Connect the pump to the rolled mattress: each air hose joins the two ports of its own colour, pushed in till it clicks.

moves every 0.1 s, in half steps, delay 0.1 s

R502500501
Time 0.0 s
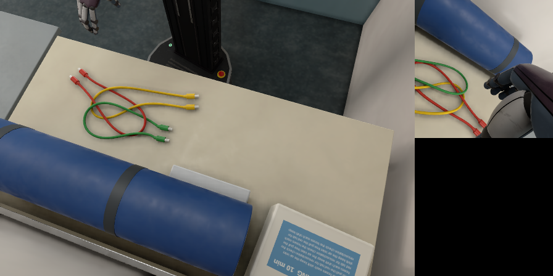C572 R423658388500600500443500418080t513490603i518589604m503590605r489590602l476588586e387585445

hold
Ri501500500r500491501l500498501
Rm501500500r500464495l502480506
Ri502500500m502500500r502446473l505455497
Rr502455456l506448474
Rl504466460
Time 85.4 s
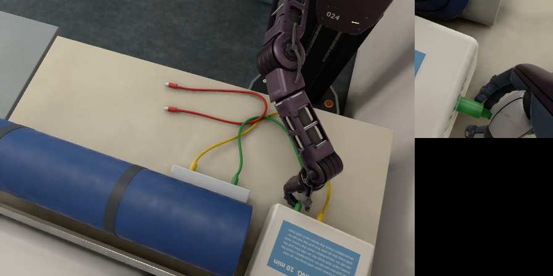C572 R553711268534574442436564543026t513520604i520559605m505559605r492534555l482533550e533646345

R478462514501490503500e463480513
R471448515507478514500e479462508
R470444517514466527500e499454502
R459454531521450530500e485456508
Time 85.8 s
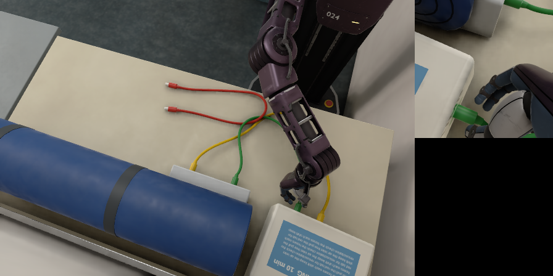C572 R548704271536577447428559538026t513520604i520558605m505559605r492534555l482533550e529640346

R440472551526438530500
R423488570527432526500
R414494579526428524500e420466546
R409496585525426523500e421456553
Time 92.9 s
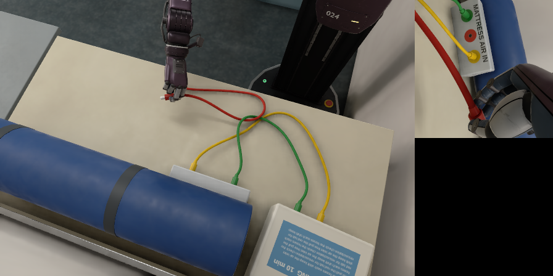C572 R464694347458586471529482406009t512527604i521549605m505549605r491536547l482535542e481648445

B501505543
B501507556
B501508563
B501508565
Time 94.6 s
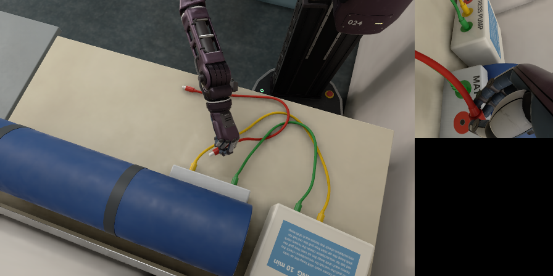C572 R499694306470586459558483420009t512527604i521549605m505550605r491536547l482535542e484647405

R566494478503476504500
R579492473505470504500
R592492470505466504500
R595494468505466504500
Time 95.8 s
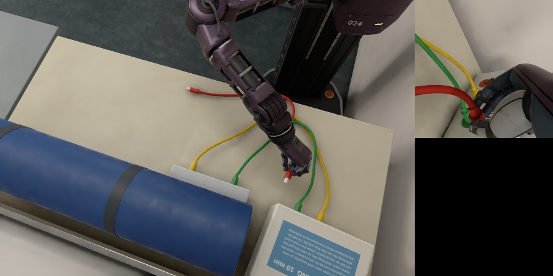C572 R549693288491587452594491466009t511527604i521549605m505550605r491536547l482535542e495637365

R592508469500476500500e546498431
R592508469500476500500
R593508467500476500500
R593510467500478500500
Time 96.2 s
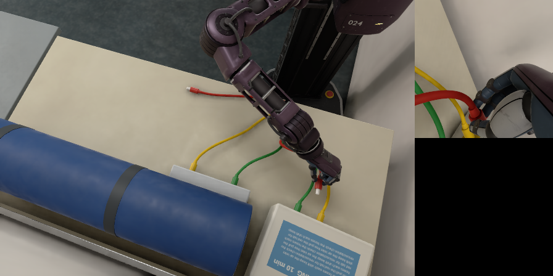C572 R568694281499587451598492483009t510527604i521548605m505550605r491536547l482535542e505638351

R591514461499482502500
R584520458498486504500e570520440
R570528451499498506500
R551538449500510509500
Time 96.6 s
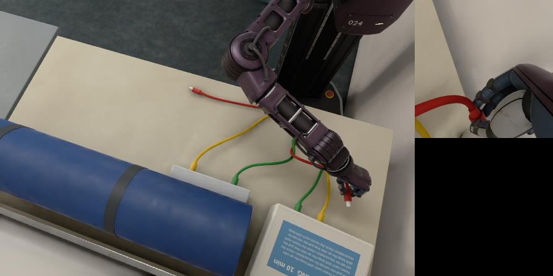C572 R585698273503587452600493494009t510527604i521548605m505550605r491536547l482535542e519642339

R529536454499518511500
R510528465500518509500
R500514480499514506500
hold
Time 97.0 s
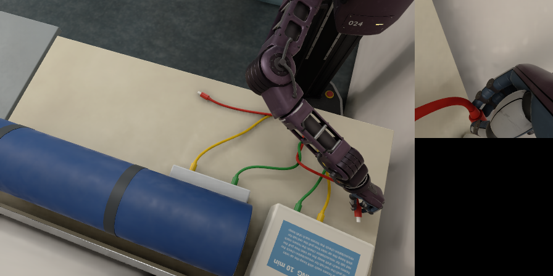C572 R589705265493588453599499484009t509527604i521548605m505550605r491536547l482535542e528642333

hold
hold
hold
hold
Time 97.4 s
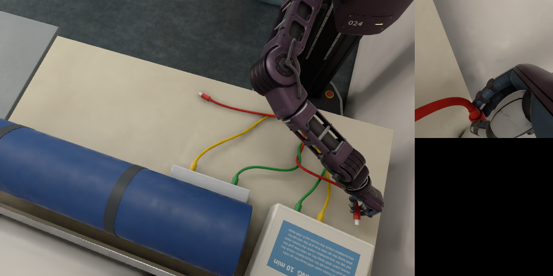C572 R589705264491588452598500483009t509527604i521548605m505550605r491536547l482535542e528641333

hold
R501498503
hold
R503500504
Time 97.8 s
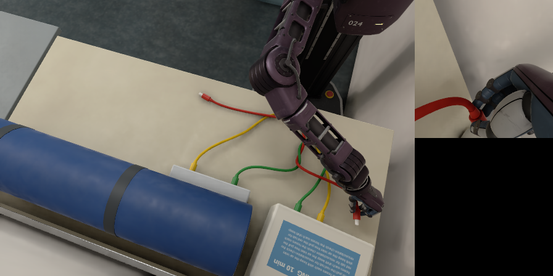C572 R589705264491588452598500483009t509527604i521548605m505550605r491536547l482535542e528641333

hold
hold
R498504499500508500500
R495508496500516500500
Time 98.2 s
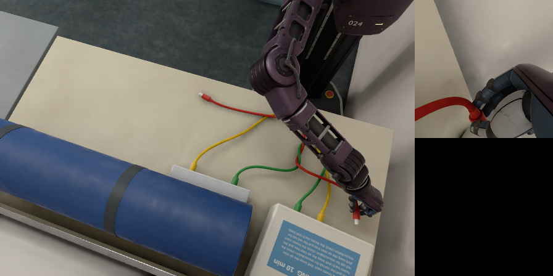C572 R589705264491588452598500482009t509527604i521548605m505550605r491536547l482535542e529641333

R494514493500522500500
R493516492501526498500e508498497
R491518491501528498500
R488516488500526500500
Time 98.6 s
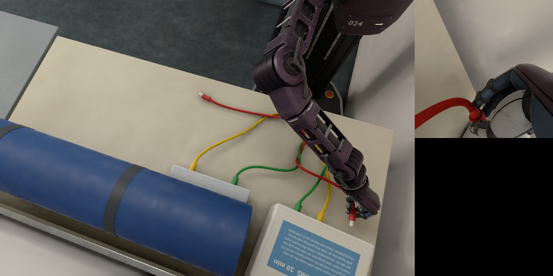C572 R587708263485588455595500468009t509527604i521548605m505550605r491536547l482535542e530640332

R489512486500520500500
R492506485500512500500
R496502489
hold
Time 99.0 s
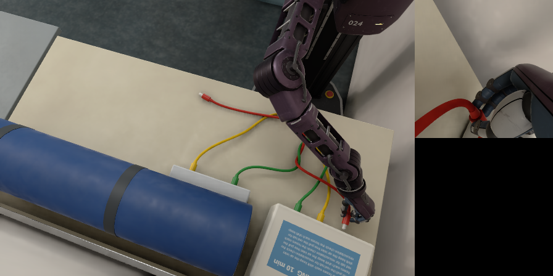C572 R584711260480588457590500457009t509527604i521548605m505550605r491536547l482535542e531642332

hold
hold
R502498496496502503500
R502500492496504505500
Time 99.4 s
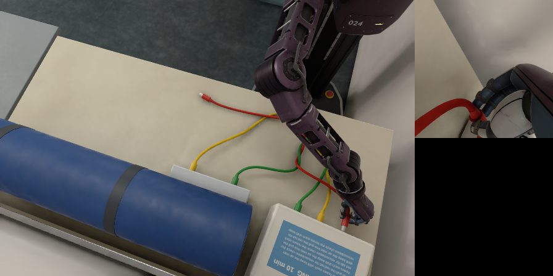C572 R584711260480588457590500457009t509527604i521548605m505550605r491536547l482535542e532643332

R501500489496504503500
R500498491
R497498492
R497498492
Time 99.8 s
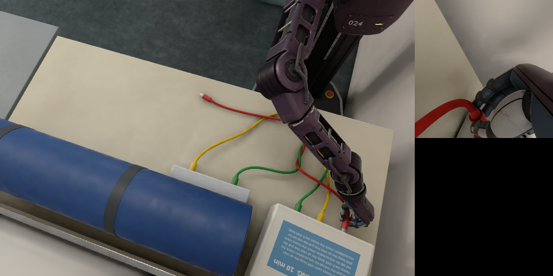C572 R584711258478587456589500455009t509527604i521548605m505550605r491536547l482535542e533643331

R498498490
R498498490
hold
hold
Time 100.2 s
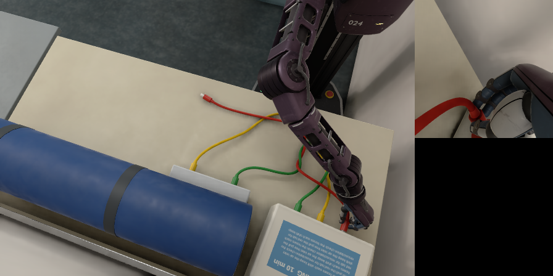C572 R583711256478587456589500455009t510527604i521548605m505550605r491536547l482535542e534643331

hold
R498500495t505526489i497490496m500487494
R494502493t505527489i496489496m500486494
R494502490
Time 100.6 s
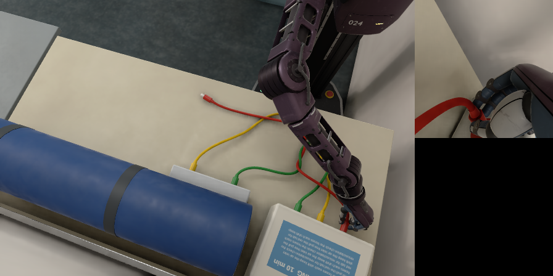C572 R583711256478587456589500455009t510527604i521548605m505550605r491536547l482535542e534643331

R492502489498500499500t505527488
R489502490494500493500e492502503
R489502490491502482500i497487494
R486502491489502477500
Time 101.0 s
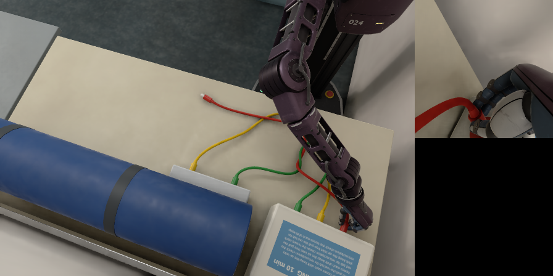C572 R583711255481587454590496456009t510527604i520549605m507550605r491536547l482535542e532644331

R486504491488502474500
R487504490488502474500
R487506490487502476500
R487506490487502476500
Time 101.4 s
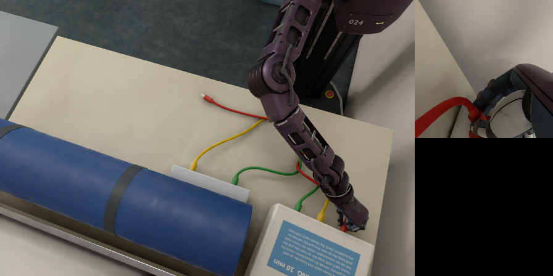C572 R582711255496585447587477456009t510527604i520549605m507550606r491536547l482535542e525653335

R487506490487502476500
R487506490488502474500
R487506490489502477500
R490506489492502485500t505526489i498487495m497485492
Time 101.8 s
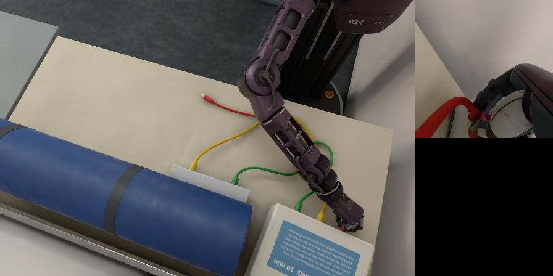C572 R581711254510580441582460459009t509528604i520549605m507550606r491536547l482535542e521662339

R490506489496502494500
hold
R493506488m503486493
hold
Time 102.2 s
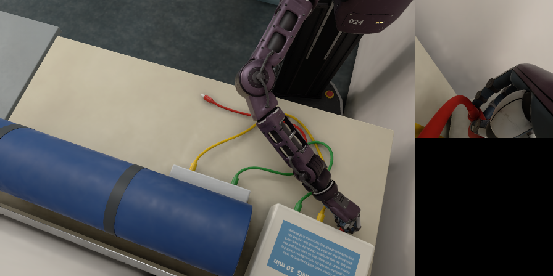C572 R581711254514578439580455460008t510528604i522548605m500549605r491536547l482535542e520663340

R496506494
R501508503
R503508508t501513496i497493498m498492497
Rt501500500i500501500m498499500
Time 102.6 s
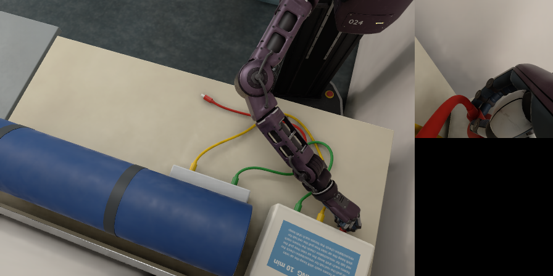C572 R581711255513578439579454460008t510528604i522549605m508551606r491536547l482535542e519666341

Rt501497500i501503500m499502500
Rt502496500i501505500m500504500
Rt502492500i500509500m500508499r500500501l500500501
Rt502493500i499508500m499508499r500500503l500498504
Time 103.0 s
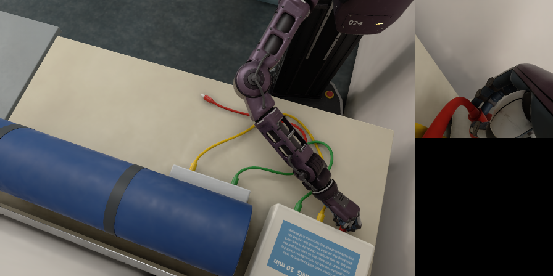C572 R581711255513578439579455459016t510525604i522552605m507554606r491536547l482535542e519667341

Rt502496500i498505500m499505499r500499504l500499503
Rm499501500r501497504l501498505
Rr500498504
Ri499500500m500498500r500499504l500500502
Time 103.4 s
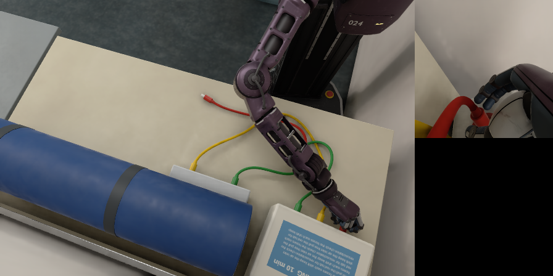C572 R581712255513578439579455459027t512520604i521559605m505560605r492534552l482533548e519667341

R497488505m500499500l500500501
R491472509l500500501
R480448515501500503500r500500501
R471428524504500506500l501500501
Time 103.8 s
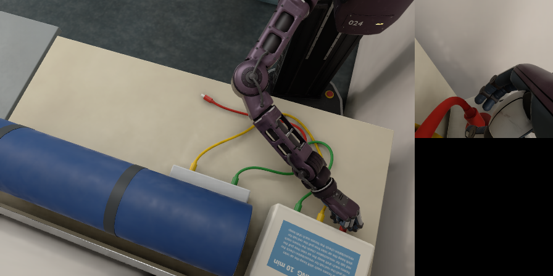C572 R579707256513578439580455459026t512520604i520559605m506559605r491534555l482533549e516663343

R458420542507504512500
R445428565512508521500
R431442580517512526500l500500501
R423458587518518526500
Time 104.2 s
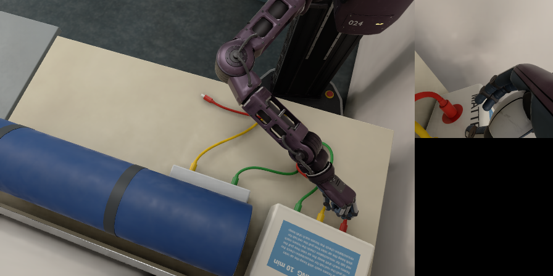C572 R568693267500583444582468453026t512520604i520559605m506559605r492534555l482533550e505650351

R421474591519524525500
R420484590520526523500
R418492589519530520500
R417500591520534518500
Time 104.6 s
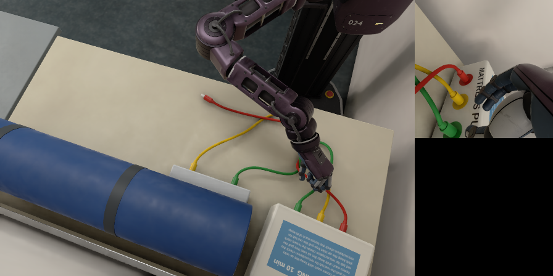C572 R550689285478588457576488436026t512520604i520559605m506559605r492534555l482533550e494645364

R418504589519538516500
R417510591520540514500
R417514591519542511500
R420518590518544509500
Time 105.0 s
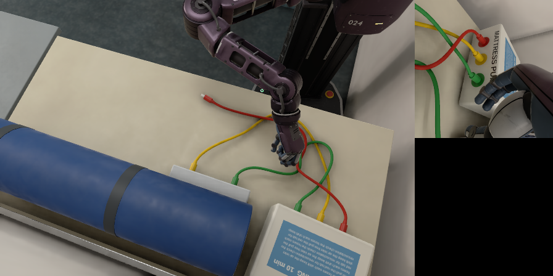C572 R533691304462589476557502418026t512520604i520559605m506559605r492534555l482533550e488645378

R421522591516548508500
R423528592515552505500
R422532594514554502500
R423536592513556502500
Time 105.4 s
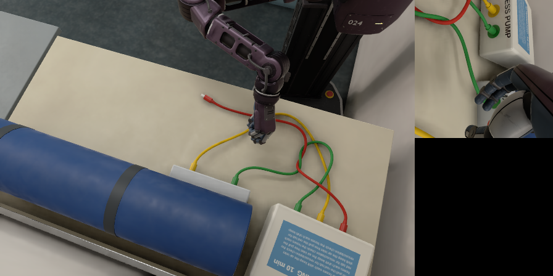C572 R517696322455589499526512404026t512520604i520559605m506559605r492534555l482533550e484646393

R423538592513558502500
R425538593509560500500
R427534589507558499500
R431532585505556498500
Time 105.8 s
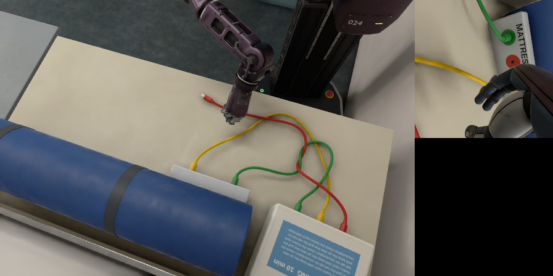C572 R502703341460589522487518403026t512520604i520559605m506559605r492534555l482533550e484647409

R442528572503550499500
R455520554502540501500
R473512534502526501500
R489506515
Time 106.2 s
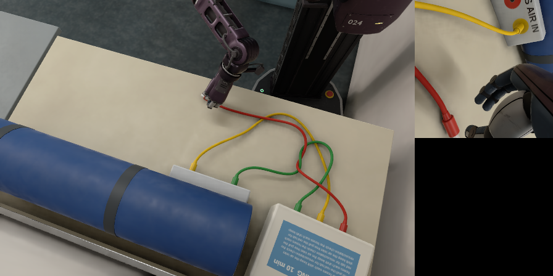C572 R493708354469589533461520410026t512520604i520559605m506559605r492534555l482533550e485646418

R498502504500502500500
hold
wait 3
R502500496
hold
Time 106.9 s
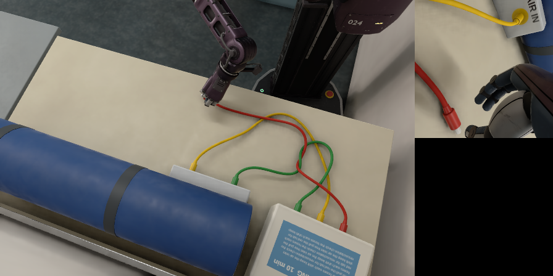C572 R492708354469589534460520411026t512520604i520559605m506559605r492534555l482533550e485646419

R502498496
hold
hold
R503500499
